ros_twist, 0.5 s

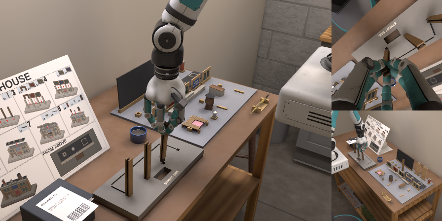R 442 206 144, 0 -1 -100, 100 0 0, 7, tips 0 -13 147, 11 -3 146, 6 9 146, -6 9 145, -12 -3 147. Base. Camera -16 952 690, 45 -74 -49, -84 -54 4

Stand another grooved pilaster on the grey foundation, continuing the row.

twist: {linear: {x: 0.002, y: 0.002, z: 0.000}, angular: {x: -0.01, y: 0.08, z: -0.02}}
gripper: {position: 0.000}
thumb: {thumb_x: 0.000, thumb_y: 0.002, thumb_z: -0.002}
index: {index_x: 0.000, index_y: 0.000, index_z: 0.000}
middle: {middle_x: 0.002, middle_y: 0.000, middle_z: 0.000}
ring: {ring_x: -0.002, ring_y: 0.002, ring_z: 0.000}
little: {little_x: 0.000, little_y: 0.000, little_z: 0.000}
cmd_vel: {linear: {x: 0.000, y: 0.000}, angular: {z: 0.000}}
